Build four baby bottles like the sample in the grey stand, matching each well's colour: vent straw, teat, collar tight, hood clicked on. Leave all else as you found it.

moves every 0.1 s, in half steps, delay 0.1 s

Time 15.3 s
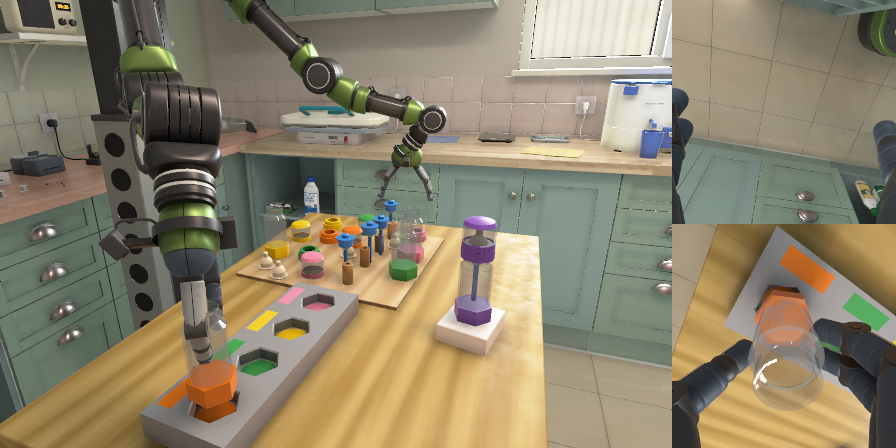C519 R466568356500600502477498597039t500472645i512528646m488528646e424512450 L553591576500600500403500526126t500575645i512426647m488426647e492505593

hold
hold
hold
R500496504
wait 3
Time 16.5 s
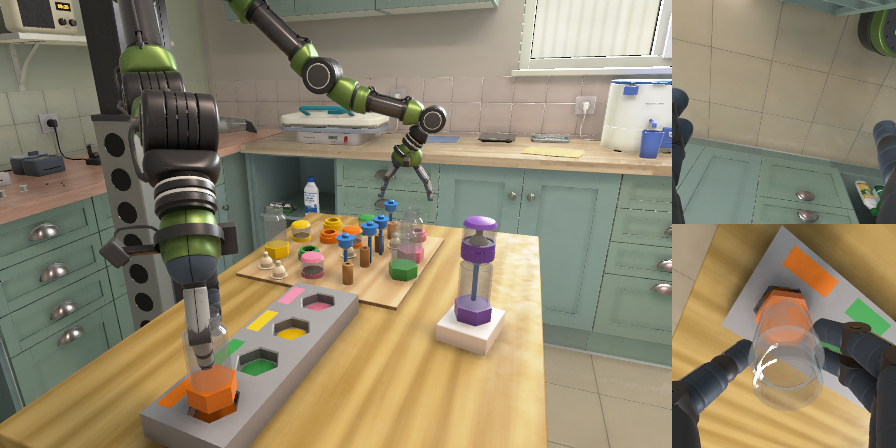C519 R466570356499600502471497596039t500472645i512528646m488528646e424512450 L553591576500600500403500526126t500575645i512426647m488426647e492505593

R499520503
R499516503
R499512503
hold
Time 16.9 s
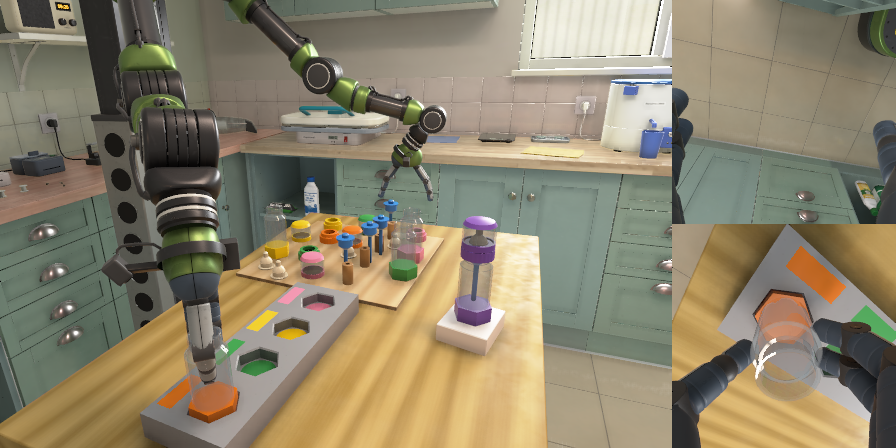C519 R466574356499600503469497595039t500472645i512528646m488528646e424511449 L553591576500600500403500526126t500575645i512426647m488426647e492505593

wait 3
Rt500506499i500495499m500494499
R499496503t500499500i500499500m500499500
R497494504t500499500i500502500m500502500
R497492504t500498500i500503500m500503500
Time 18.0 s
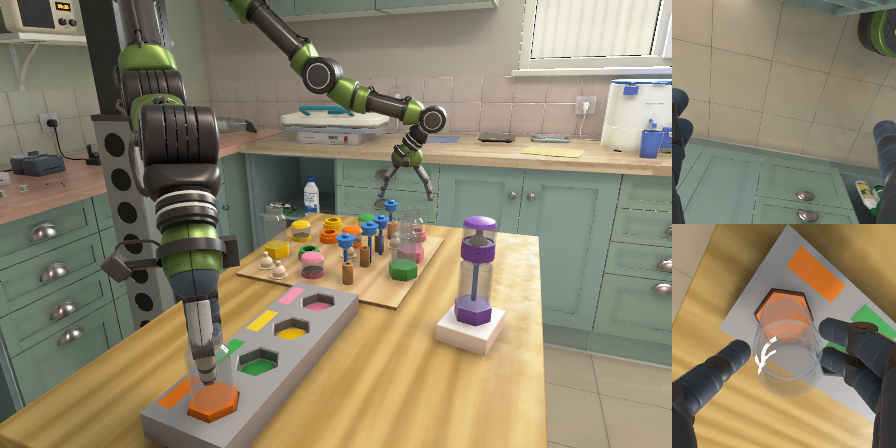C519 R466572355499600502469497595050t500466645i512534646m488534647e424511449 L553591576500600500403500526126t500575645i512426647m488426647e492505593

R520444517500498500500
R538460530
R561478549503496501500
R581488566503494501500
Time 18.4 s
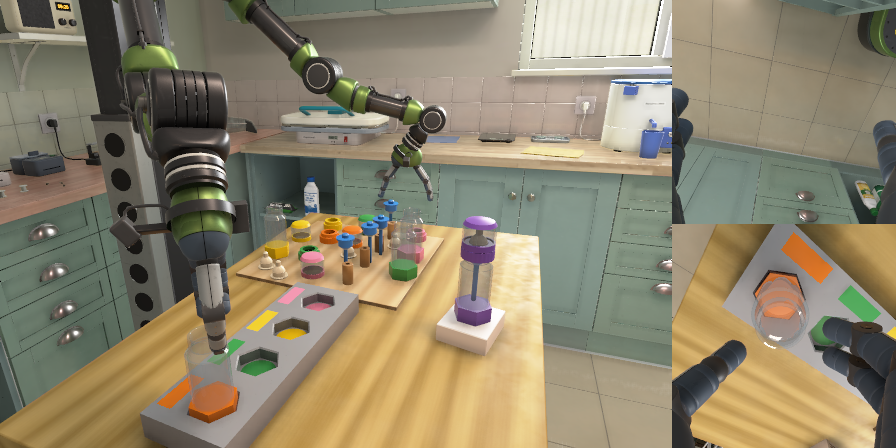C519 R470564358499600502469497595054t500464645i512535646m488535647e425512450 L553591576500600500403500526126t500575645i512426647m488426647e492505593

R595492579504494503500
R600494590
R602494598501496502500
R600492602501494502500
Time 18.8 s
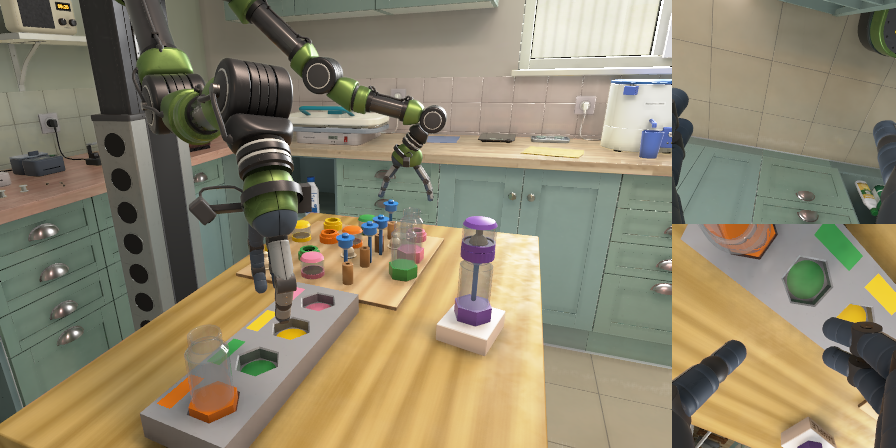C519 R489563373498600504466495594054t500464645i512535646m488535647e433513457 L553591576500600500403500526126t500575645i512426647m488426647e492505593

R595492606
R592492608501496502500
R587492612500496500500
R585490616500496500500t500498500i500502500m500502500
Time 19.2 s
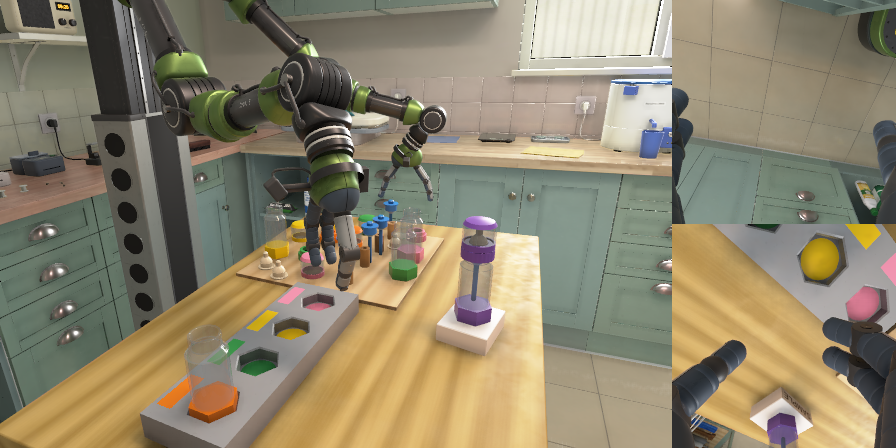C519 R503562389496600504463495593054t500464645i512535646m488535647e437515463 L553591576500600500403500526126t500575645i512426647m488426647e492505593

R579490619500496500500
R577490622
R570492626499496498500
R566490628
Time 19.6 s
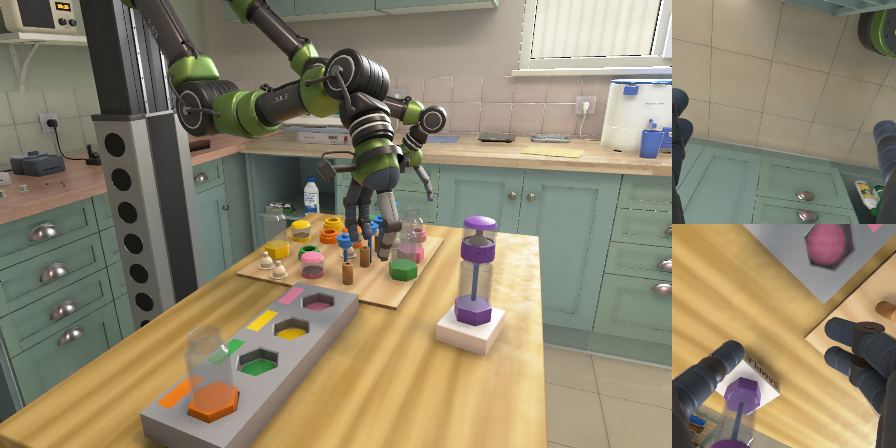C519 R519561412497600503461495592057t500462645i512537646m488537647e442517474 L553591576500600500403500526126t500575645i512426647m488426647e492505593

R560490629496498497500
R555488629496498497500
R548490628
R542490625498498496500
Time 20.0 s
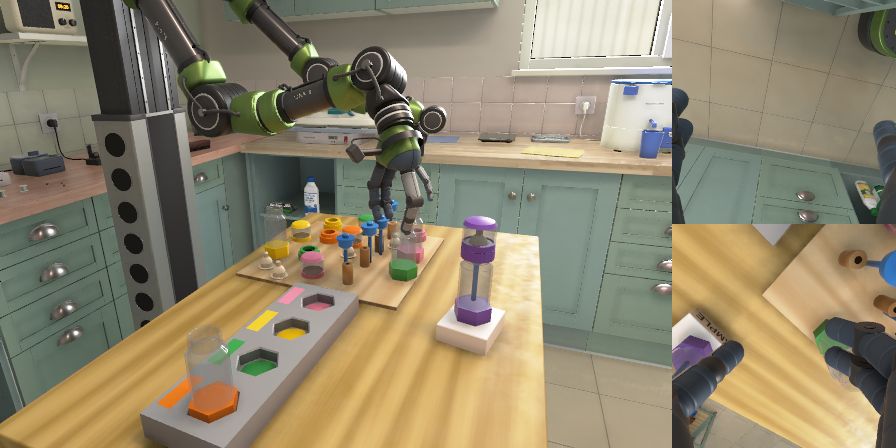C519 R528559431498600501460498592058t500462645i512537646m488537647e444518481 L553591576500600500403500526126t500575645i512426647m488426647e492505593

R534494609498498496500
R525500588498500496500
R514516558
R506528533499500498500
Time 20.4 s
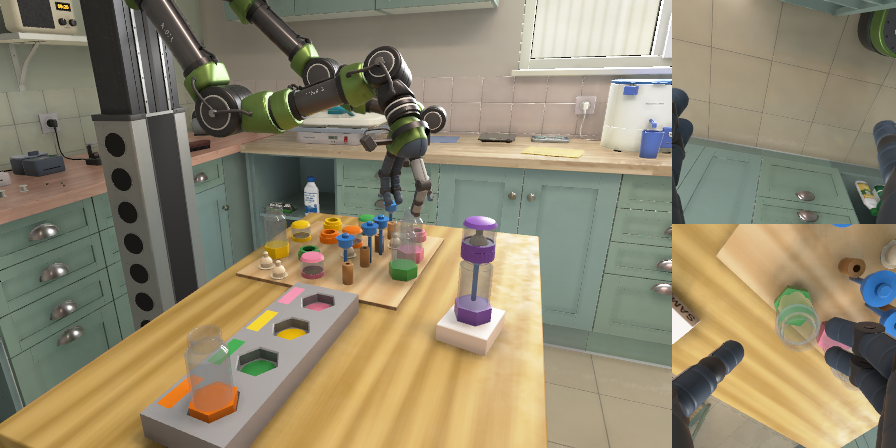C519 R534559448499600500459500591058t500462645i512537646m488537647e445519489 L553592576500600500403500526126t500575645i512426647m488426647e492505593

R500526513
hold
hold
hold
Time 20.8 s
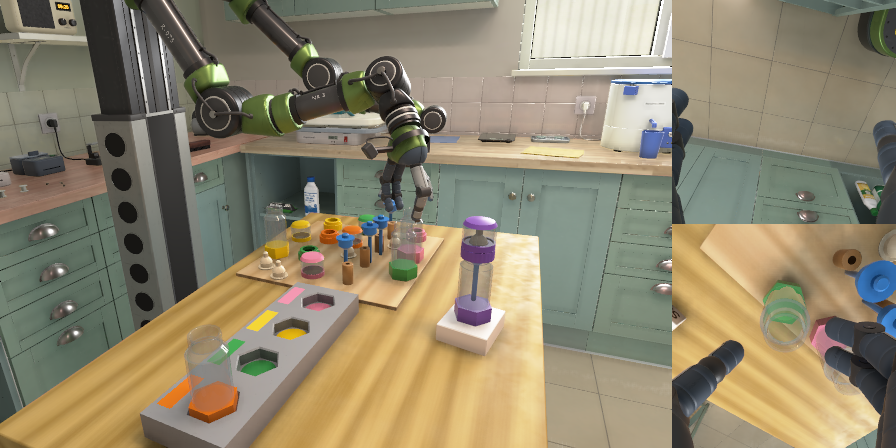C519 R534563451500600500459500591058t500462645i512537646m488537647e444520491 L553591576500600500403500526126t500575645i512426647m488426647e492505593

hold
hold
hold
R497498499
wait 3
R497510499
R497524499
R497540499
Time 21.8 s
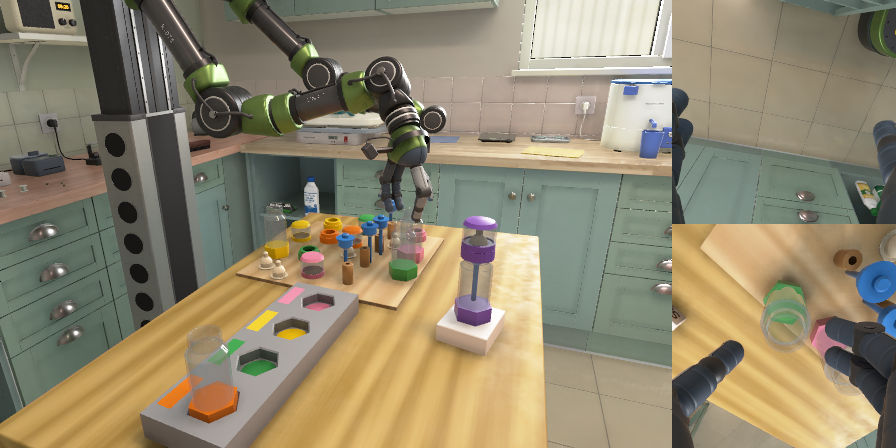C519 R534564451500600500459500591058t500462645i512537646m488537647e444520491 L553591576500600500403500526126t500575645i512426647m488426647e492505593

R498548501
R498552501
R498550501
R496540502
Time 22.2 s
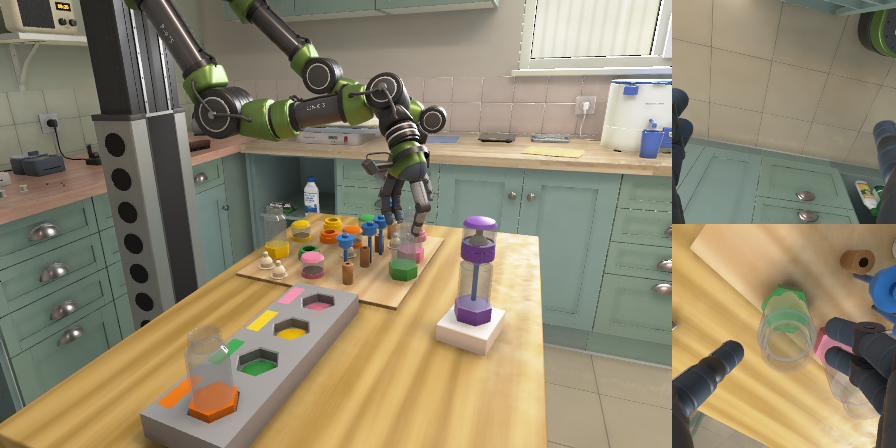C519 R534571451500600500459500591058t500462645i512537646m488537647e444520491 L553591576500600500403500526126t500575645i512426647m488426647e492505593

R496530502t500504500i500496500m500496500
R498518501t500505500i500495500m500495500
R498512501i500495500m500495500
Rt500505500i500495500m500495500
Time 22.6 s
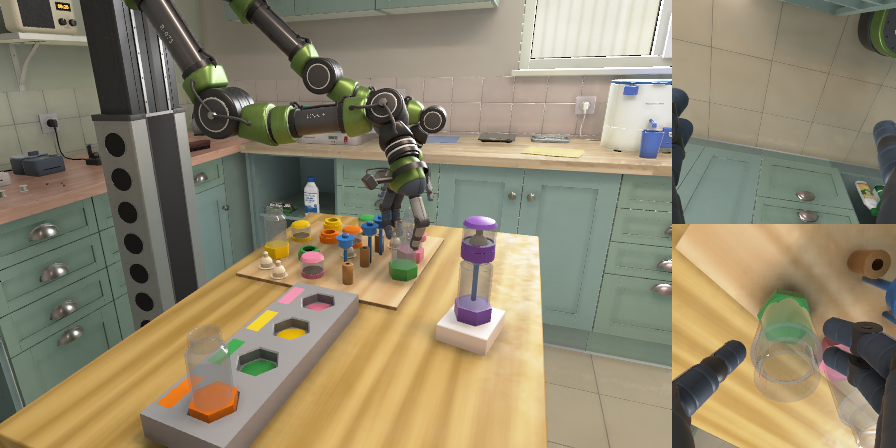C519 R534577451500600500459500591052t500465645i512534646m488535647e444520491 L553591576500600500403500526126t500575645i512426647m488426647e492505593

Rt500504500i500495500m500495500
Rt500504500i500495500m500495500
Rt500504500i500495500m500495500
Rt500500501i500499500m500499500
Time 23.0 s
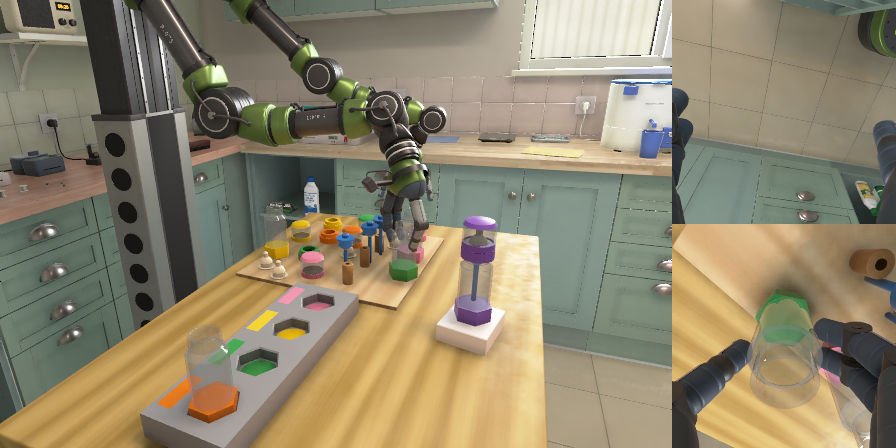C519 R535578451500600500459500591042t500470645i512528647m488529647e444520491 L553592576500600500403500526126t500575645i512426647m488426647e492505593

Rt500505499i500497499m500497499
R496492500t500510497i500493498m500493498
R496482500t500514496i500491498m500490498
R493468495i500491498m500490498
R485456485i500490498m500489498
R472452467
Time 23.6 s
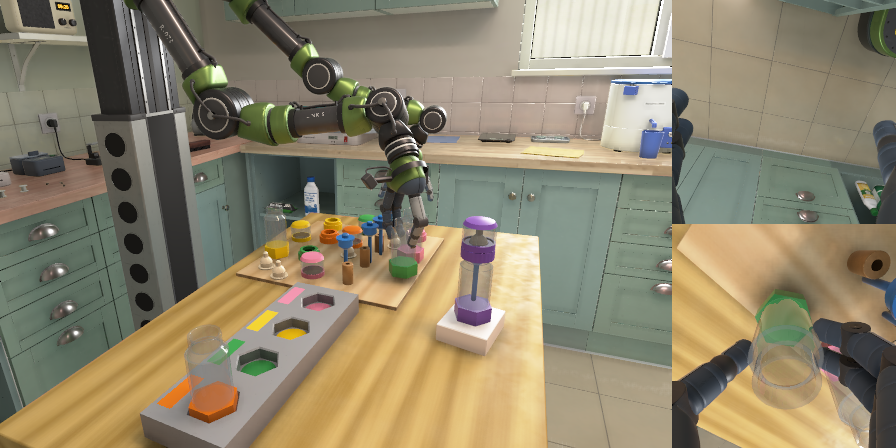C519 R534575451500600500459500591040t500471645i512528646m488528647e443521491 L553592576500600500403500526126t500575645i512426647m488426647e492505593

R455454444
R438462424503502501500
R425472406
R415482397
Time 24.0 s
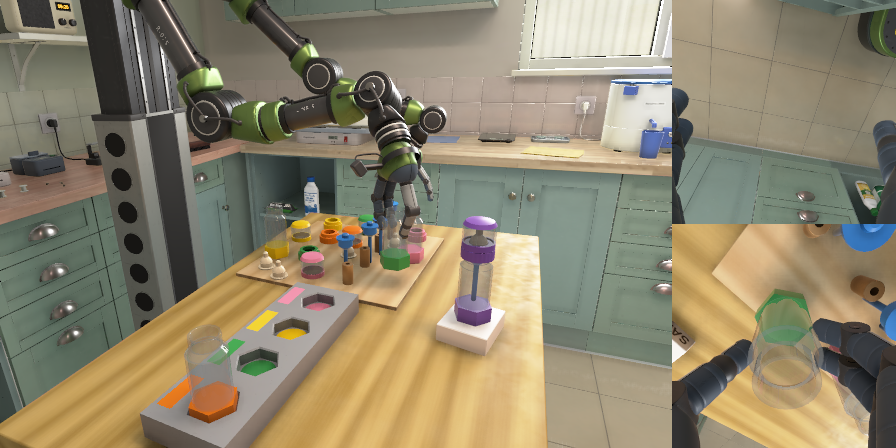C519 R528568442500600500459500591039t500471645i512528646m488528647e440522488 L553592576500600500403500526126t500575645i512426647m488426647e492505593

R413488392500502500500
R413492392500504500500
R413496392
R413496392500504500500
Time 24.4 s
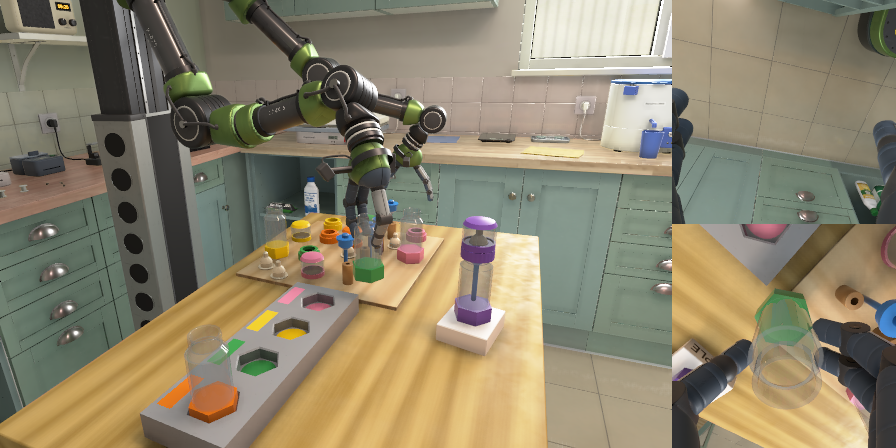C519 R514566424500600501461499592039t500471645i512528646m488528647e433524483 L553591576500600500403500526126t500575645i512426647m488426647e492505593

R413498392
R413498392500504500500
R413498392
R413498392
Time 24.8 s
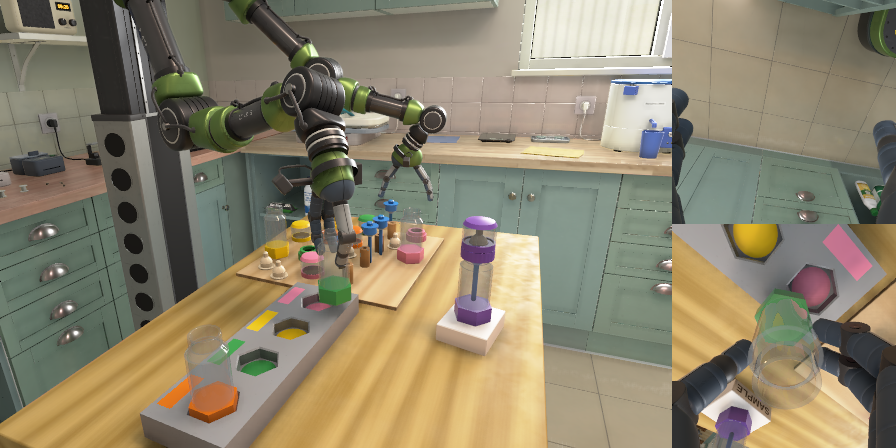C519 R498566403500600502463498593039t500471645i512528646m488528647e427524476 L553591576500600500403500526126t500575645i512426647m488426647e492505593

R414498394499502503500
R417498401
R425500411
R436504425500502500500
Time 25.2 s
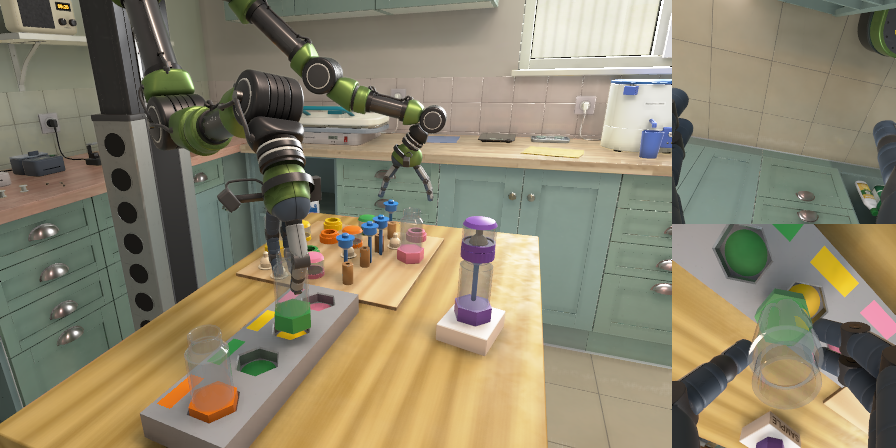C519 R485566387499600502464498593039t500471645i512528646m488528647e426522470 L553591576500600500403500526126t500575645i512426647m488426647e492505593

R453506443
R468506465
R483502484
hold
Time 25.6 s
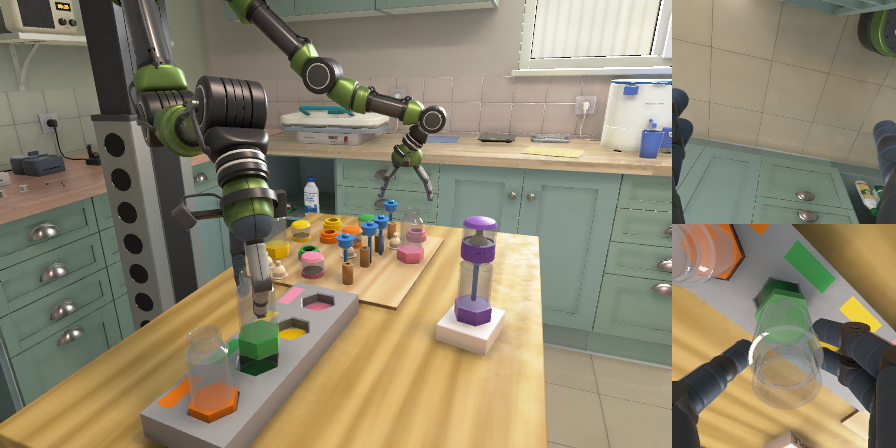C519 R476567376499600503465497593039t500471645i512528646m488528647e424520464 L553591576500600500403500526126t500575645i512426647m488426647e492505593

hold
R499498503
hold
R499500503
R499506503499498498500
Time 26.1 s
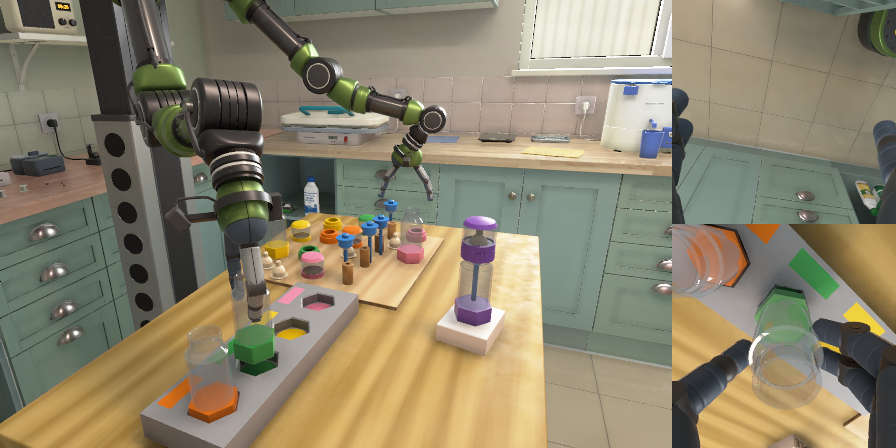C519 R475568375499600502465498594039t500471645i512528646m488528647e424520464 L553591576500600500403500526126t500575645i512426647m488426647e492505593

R499516503
R497524504
R497526504502498499500
R497524504
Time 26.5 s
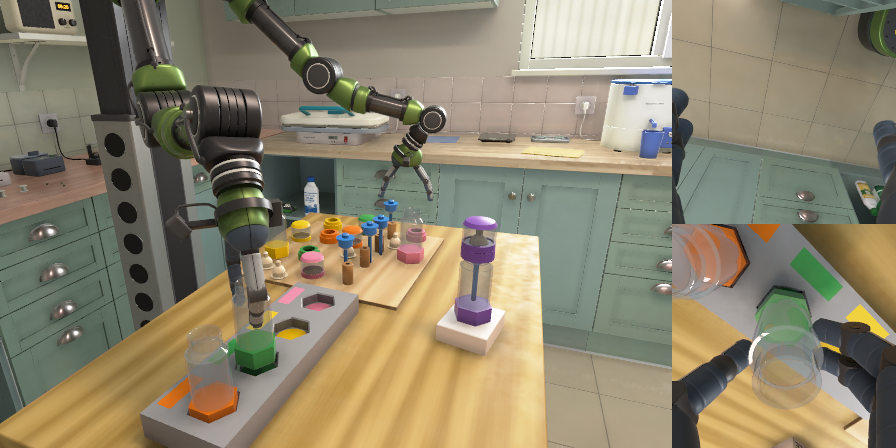C519 R475571375500600502464498593039t500471645i512528646m488528647e423520464 L553591576500600500403500526126t500575645i512426647m488426647e492505593

R499522503
R499516503
R499512503
hold
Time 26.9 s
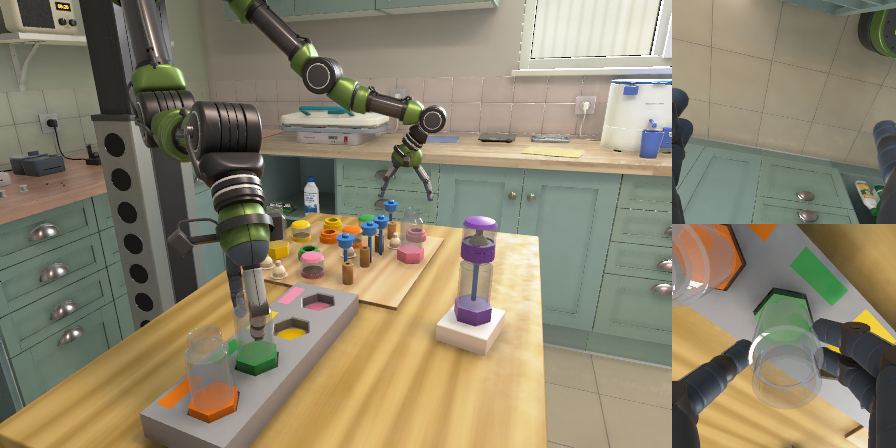C519 R475575375500600503463497593039t500471645i512528646m488528647e423520464 L553591576500600500403500526126t500575645i512426647m488426647e492505593

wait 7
R497496504t500506499i500495499m500494499
Rt500501500i500499500m500499500
R497494504t500498500i500502500m500501500
R499492503t500497500i500503500m500503500
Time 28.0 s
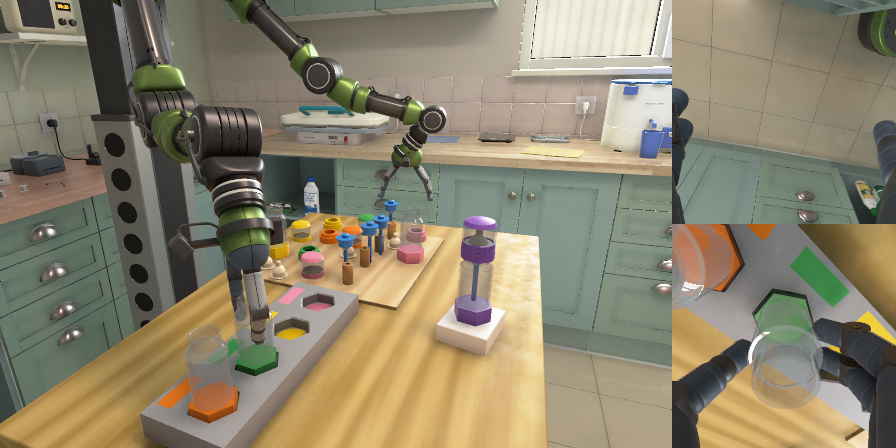C519 R475575375500600503463497593041t500470645i512528647m488529647e423520464 L553591576500600500403500526126t500575645i512426647m488426647e492505593

R499482503t500497500i500504500m500504500
R499470503t500494500i500506500m500507500
R498450505t500495500m500505500
R497434508
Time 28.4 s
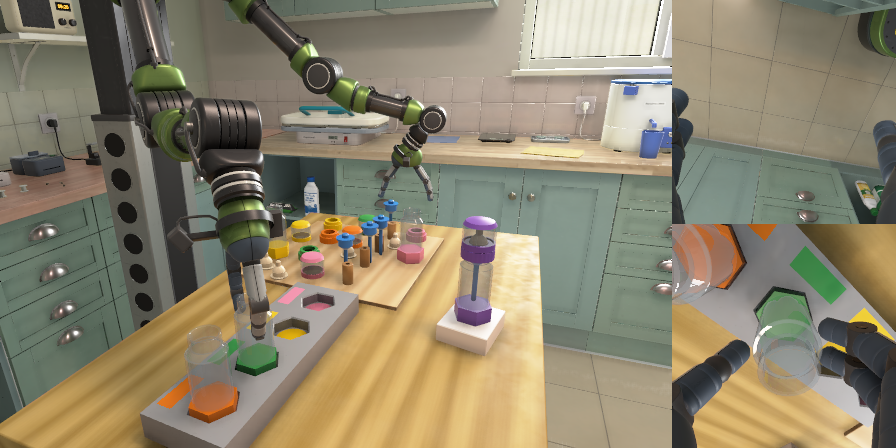C519 R476571375500600503463497593053t500464645i512534647m488535647e423520464 L553591576500600500403500526126t500575645i512426647m488426647e492505593

R497420520500502500500
R496418536500506500500
R495426559500508500500
R493438582500510500500
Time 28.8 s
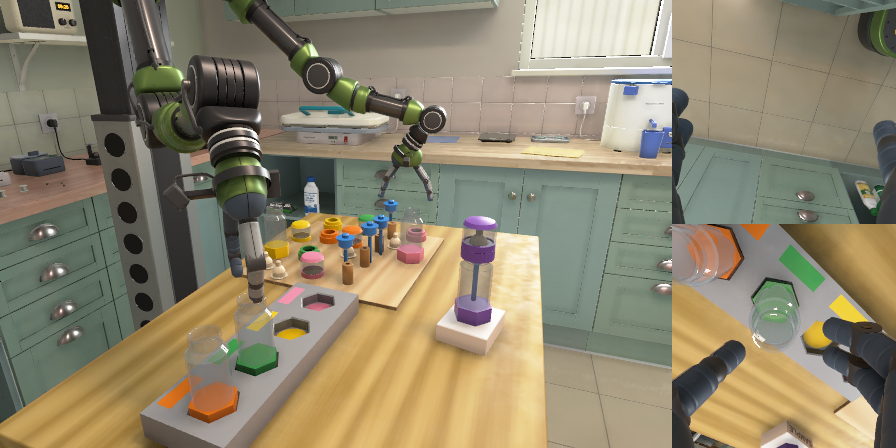C519 R475558380500600502466498594055t500463645i512535647m488536647e423522466 L553591576500600500403500526126t500575645i512426647m488426647e492505593

R491454604498512501500
R490470620500514500500
R489486632500514500500
R488498637500514500500
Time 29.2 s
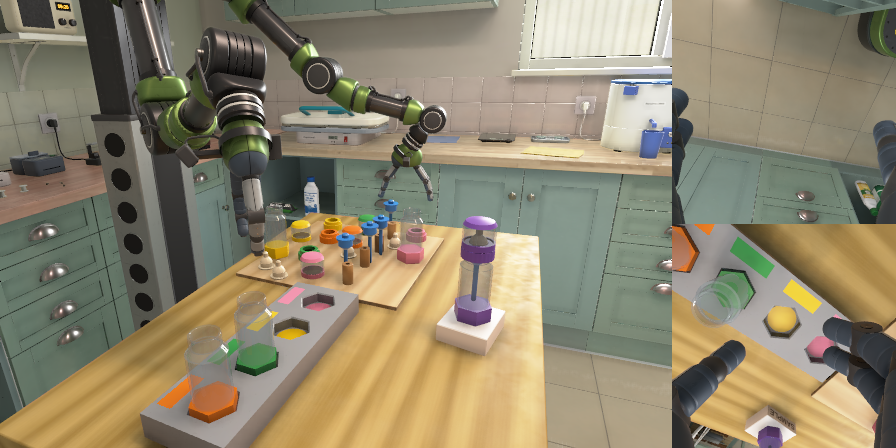C519 R474552399501600501473499596055t500463645i512535647m488536647e418527479 L553591576500600500403500526126t500575645i512426647m488426647e492505593

R488506639500514500500
R488512639500512500500t500499501i500502500m500501500
R488514639501510502500
R488516637501508502500t500499500i500501500
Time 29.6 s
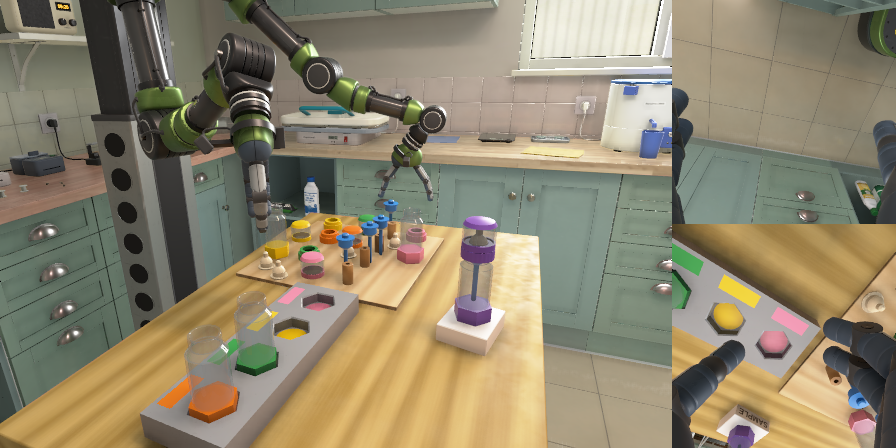C519 R472554423501600501480499598057t500462646i512537647m488536647e410531494 L553591576500600500403500526126t500575645i512426647m488426647e492505593

R488514637
R488516637
R488516637500500500500
R488516637500498500500
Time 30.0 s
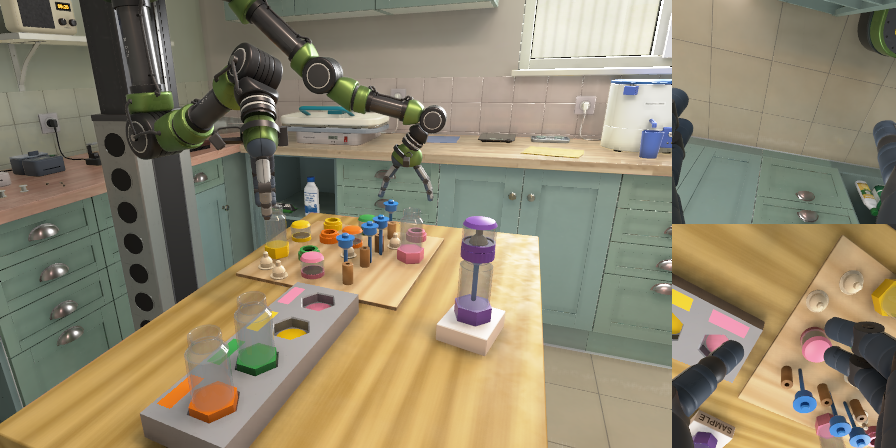C519 R471556443500600500482500598057t500462645i512537647m488536647e401533502 L553591576500600500403500526126t500575645i512426647m488426647e492505593

R488516637500496500500
R487518633500492500500
R488518621502490499500
R490518607502490499500
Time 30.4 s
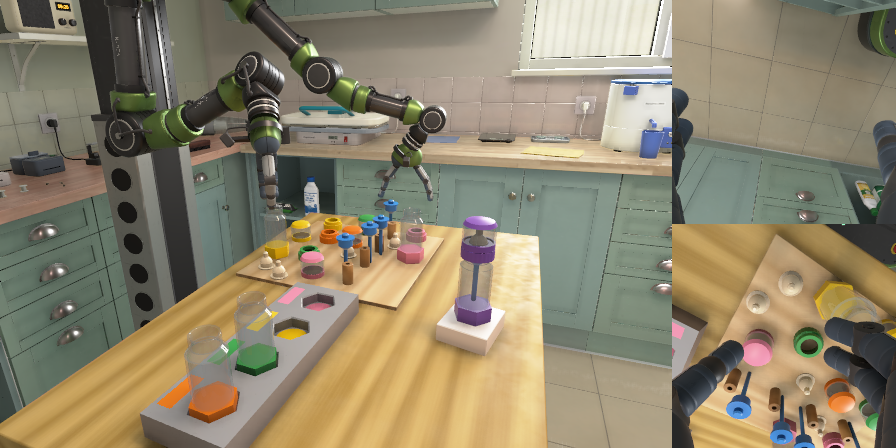C519 R469560468500600499478501598057t500462645i512537647m488536647e385531507 L553591576500600500403500526126t500575645i512426647m488426647e492505593

R493518582503492501500
R495516561503492501500
R496512536
hold
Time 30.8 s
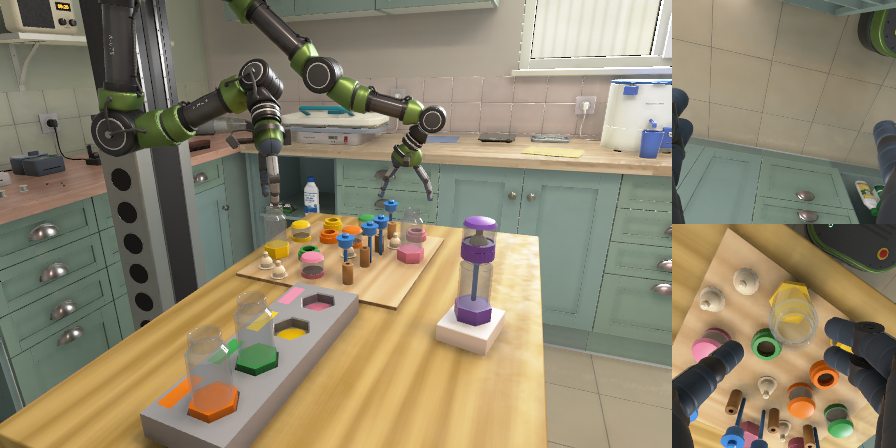C519 R468562480500600500474500597057t500462645i512537647m488536647e380531505 L553591576500600500403500526126t500575645i512426647m488426647e492504593

hold
R498500501500500500500
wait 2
R498510501
R498524501
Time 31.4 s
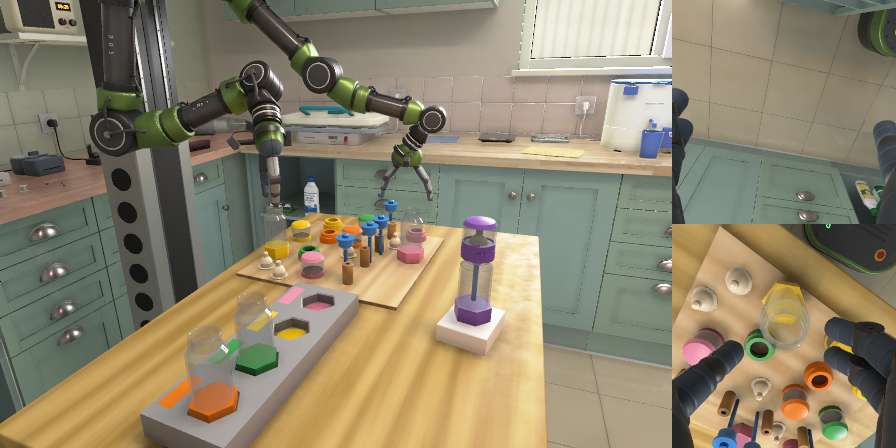C519 R468563481500600500474500596057t500462645i512537647m488536647e380531505 L553591576500600500403500526126t500575645i512426647m488426647e492505593

R498540501
R498550501
R498554501
R497552499
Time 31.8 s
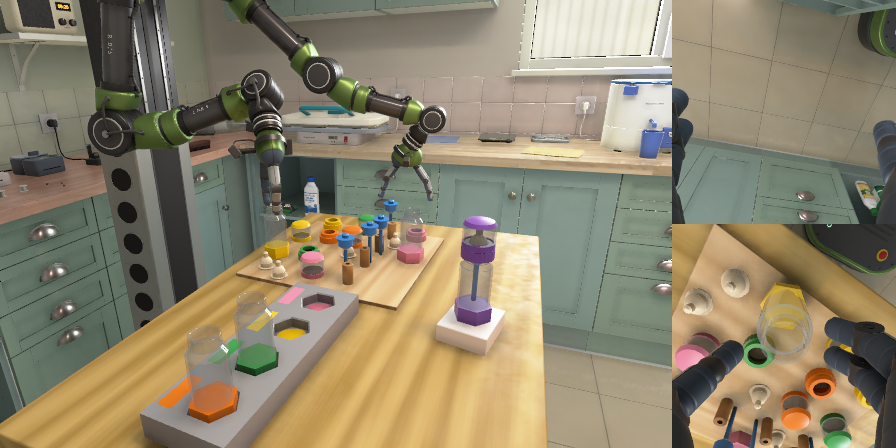C519 R468569481500600500474500597057t500462645i512537647m488536647e379530505 L553591576500600500403500526126t500575645i512426647m488426647e492505593

R497542499
R497532499t500504500i500496500m500496500
R498520501t500505500i500495500m500495500
R498512501t500505500i500495500m500495500
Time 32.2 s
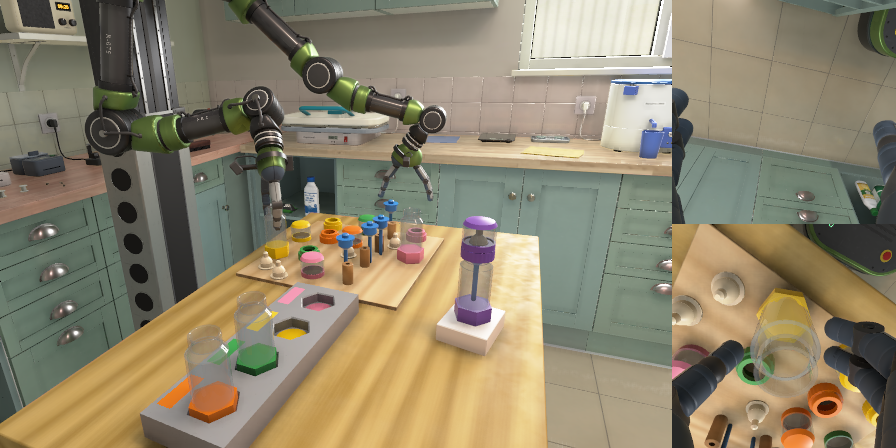C519 R468576481500600500474500596056t500463645i512536647m488536647e378530505 L553591576500600500403500526126t500575645i512426647m488426647e492505593

Rt500505500i500495500m500494500
Rt500505500i500495500m500494500
Rt500505500i500495500m500494500
Rt500501500i500495500m500498500
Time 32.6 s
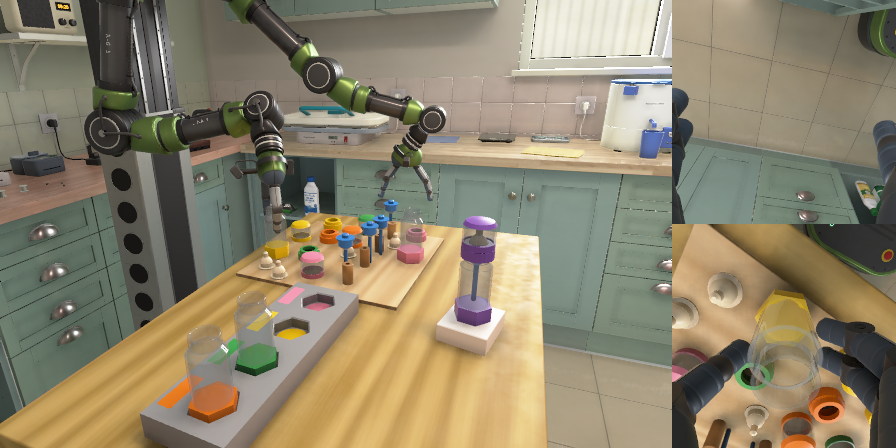C519 R468578481500600500474500596044t500469645i512530647m488529647e377530505 L553591576500600500403500526126t500575645i512426647m488426647e492505593

Rt500501500i500499500m500498499
Rt500506499i500496499m500495499
Rt500512497i500493498m500491498
Rt500514496i500491497m500489497
R497500499
Rt500513497i500490498m500488497
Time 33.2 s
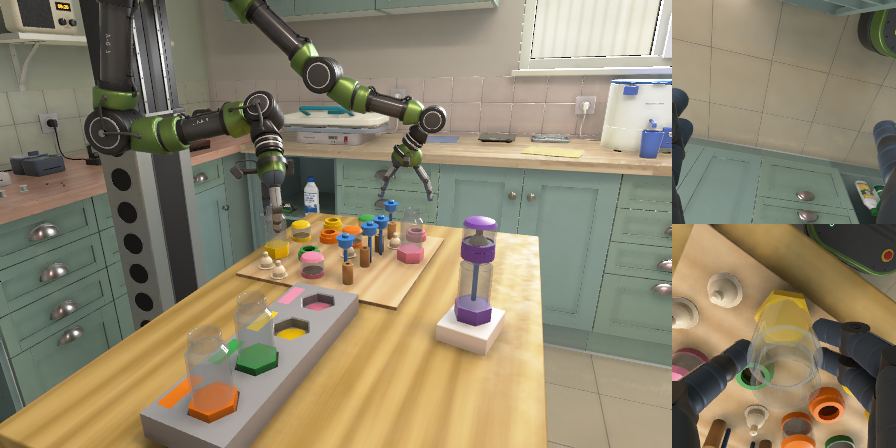C519 R468578481500600500474500596039t500471645i512528646m488528647e377530505 L553591576500600500403500526126t500575645i512426647m488426647e492505593

hold
hold
R498488501
R499476498
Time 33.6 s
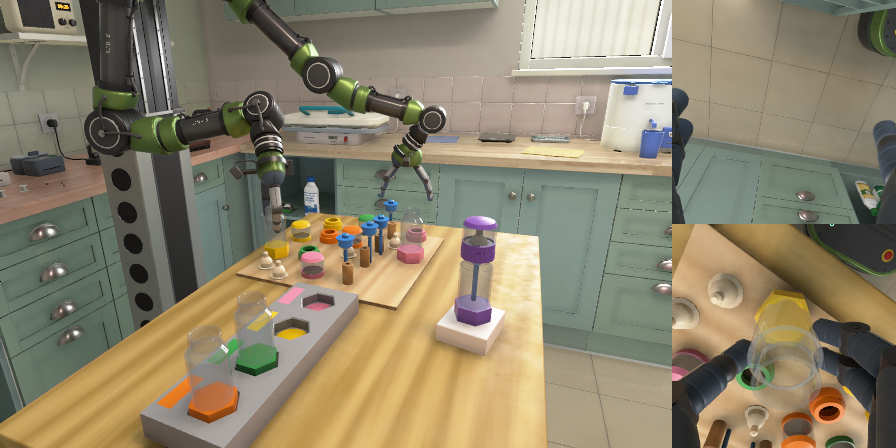C519 R468578481500600500474500596039t500471645i512528646m488528647e377530505 L553591576500600500403500526126t500575645i512426647m488426647e492505593

R501458493
R501446484500502500500
R506440463500504500500
R510444441500506500500
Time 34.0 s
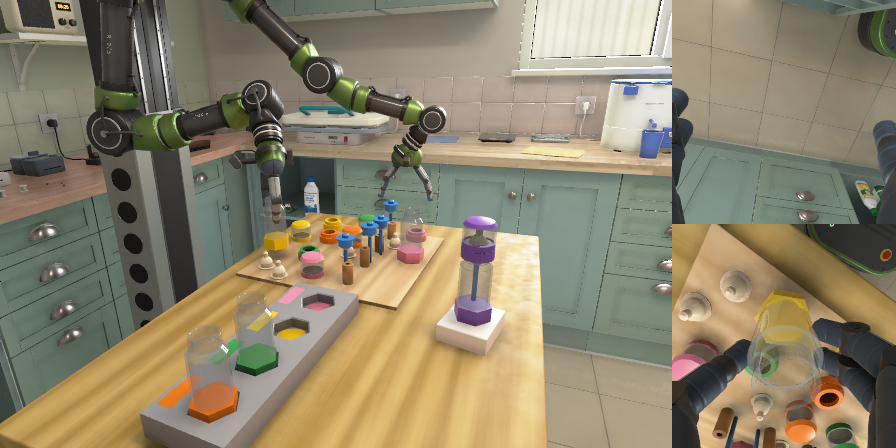C519 R468571479500600500474500597039t500471645i512528646m488528647e379530506 L553591576500600500403500526126t500575645i512426647m488426647e492505593

R516456413500508500500
R521468392500508500500
R523482378500506500500
R522492372
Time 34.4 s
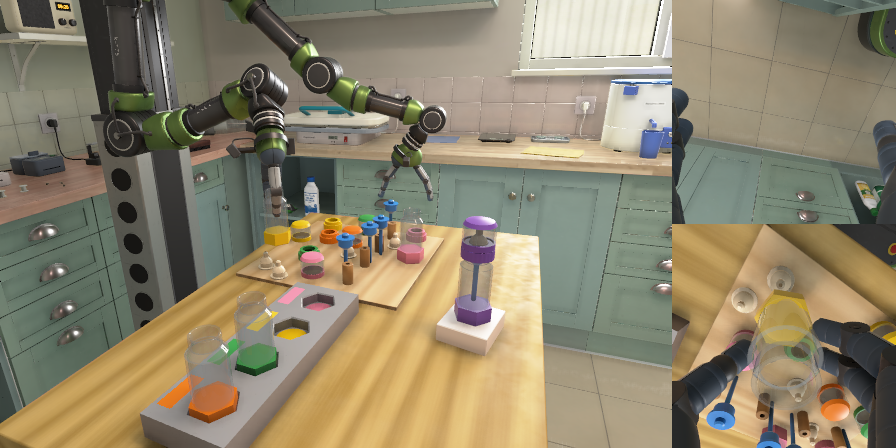C519 R471564464500600501478499598039t500471645i512528646m488528647e387532507 L553591576500600500403500526126t500575645i512426647m488426647e492504593

R522500369
R522502369
R523502371500496500500
R523502371500494500500
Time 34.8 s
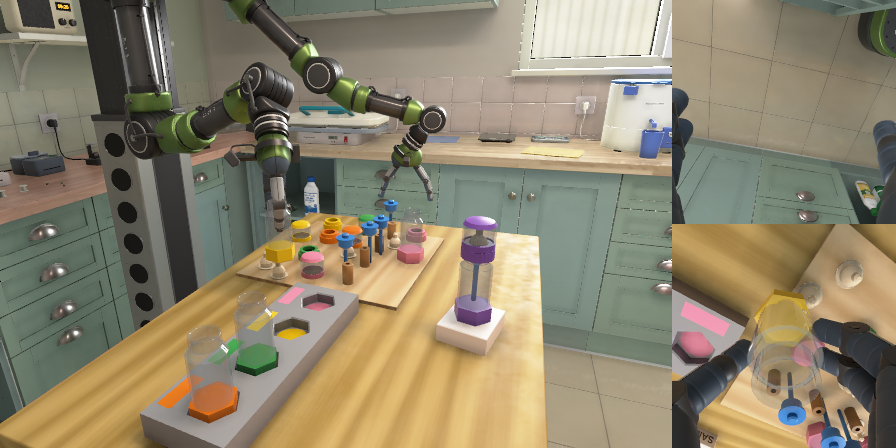C519 R476564439500600502479498598039t500471645i512528646m488528647e403532501 L553591576500600500403500526126t500575645i512426647m488426647e492505593

R523504371500492500500
R523504371499490498500
R524504373499490498500
R522504376499488498500
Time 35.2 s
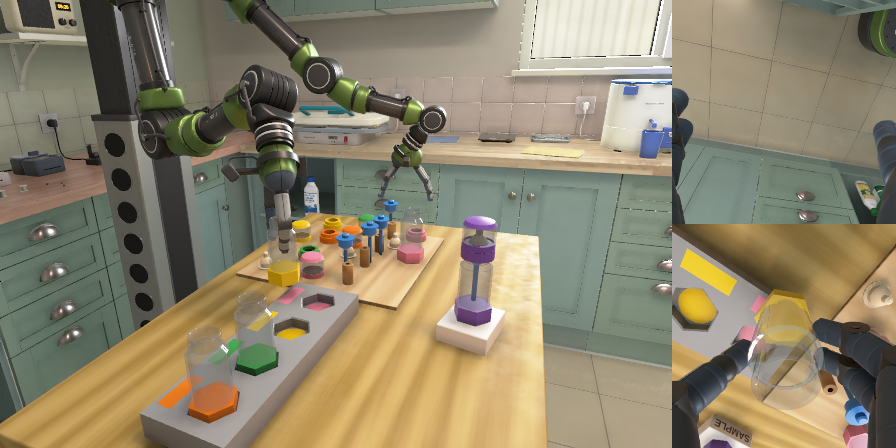C519 R480565420499600502474498597039t500471645i512528646m488528647e412531492 L553591576500600500403500526126t500575645i512426647m488426647e492505593

R521504388497488499500
R517506403497490499500
R513508426498492501500
R508510446500494500500
